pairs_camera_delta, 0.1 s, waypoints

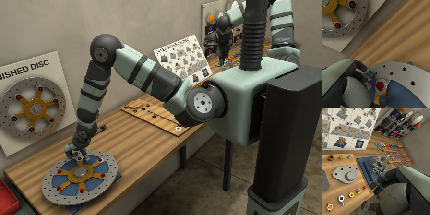R 315 -234 1273, 7 87 49, 31 -48 82, 23, tips 13 21 104, 20 58 105, 5 57 105, -9 34 55. L -324 207 966, 8 88 47, 92 12 -38, 25, tips 14 -14 90, 13 -68 91, 5 -37 61, -8 -34 54. Base. Camera 1511, -8 -87 -49

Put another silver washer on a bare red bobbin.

R: position x=+0 y=+0 z=+0 rotation rx=-0.3 ry=+0.1 rz=+0.6 grip=+1 thumb thumb_x=-1 thumb_y=-2 thumb_z=+0 index index_x=+0 index_y=+1 index_z=+0 middle middle_x=+0 middle_y=+1 middle_z=+0 ring ring_x=+0 ring_y=+0 ring_z=-1 | L: position x=+24 y=-28 z=+11 rotation rx=+0.0 ry=+0.0 rz=+0.0 grip=-1 thumb thumb_x=+0 thumb_y=+0 thumb_z=+0 index index_x=+1 index_y=+3 index_z=+0 middle middle_x=+0 middle_y=+0 middle_z=+1 ring ring_x=+0 ring_y=+0 ring_z=+1 | base forward=+0 left=+0 turn_left=+0.0
